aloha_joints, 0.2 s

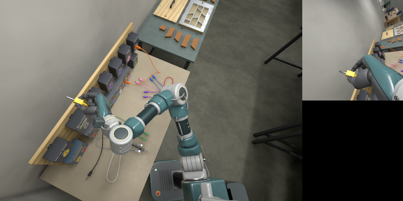R joints 156 57 -120 104 -129 104 -28, 525 -402 677, 90 -27 -33, -29 -96 0, 2, tips 16 36 124, 16 60 125, 7 45 63, -10 43 56, -22 42 50. Torso joints 781. Base. Camera 331 -169 1211, -11 -39 -91, -99 9 9
[2.730, 0.993, -2.092, 1.818, -2.258, 1.818, -0.494, 0.02, 0.016, 0.036, 0.124, 0.016, 0.060, 0.125, 0.007, 0.045, 0.063, -0.010, 0.043, 0.056, -0.022, 0.042, 0.050, 0.781, 0.000, 0.000, 0.000]

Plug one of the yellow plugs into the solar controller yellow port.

[2.730, 0.993, -2.091, 1.817, -2.257, 1.819, -0.495, 0.00, 0.022, 0.072, 0.104, 0.024, 0.023, 0.102, 0.007, 0.045, 0.063, -0.011, 0.043, 0.056, -0.022, 0.042, 0.050, 0.781, 0.000, 0.000, 0.000]
